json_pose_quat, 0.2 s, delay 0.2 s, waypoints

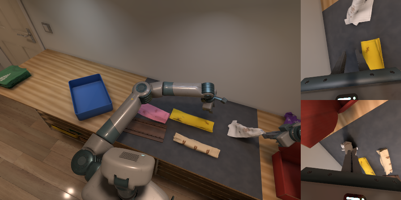R 627 -460 1106, 40 24 -88, -82 52 -23, 3. L 743 -175 1022, 42 -27 -87, -91 -10 -41, 35. Base. Camera -41 -122 1820, 60 31 -74, 49 -87 3
{"right": {"position": [0.627, -0.460, 1.106], "rotation": [0.243, -0.491, 0.837, 0.003], "gripper": 0.003}, "left": {"position": [0.743, -0.175, 1.022], "rotation": [0.052, -0.698, 0.668, -0.254], "gripper": 0.035}, "base": [0.000, 0.000, 0.000]}

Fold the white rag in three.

{"right": {"position": [0.649, -0.437, 1.106], "gripper": 0.005}, "left": {"position": [0.742, -0.174, 1.022], "rotation": [0.053, -0.697, 0.669, -0.253]}, "base": [0.000, 0.000, -0.036]}
